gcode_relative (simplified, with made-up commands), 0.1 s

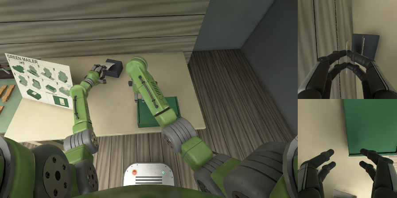R 528 49 942, 13 0 -99, -99 1 -13, 65, tips 19 -41 146, 18 40 146, -18 40 146, -18 -40 147. L 724 305 943, 93 -25 -26, -25 6 -97, 0, tips 18 3 146, 18 -8 146, -18 -7 146, -18 5 145. Base. Head 0 59. Camera 107 2 1594, 51 0 -86, 0 -100 0

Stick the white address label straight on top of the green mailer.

T1 G91 G1 X-0.7 Y0.1 Z0.4 A0.0 B0.0 C0.0 S65.1
T2 G91 G1 X-0.7 Y0.1 Z0.5
M100 (base) -18.9 -2.5 0.4
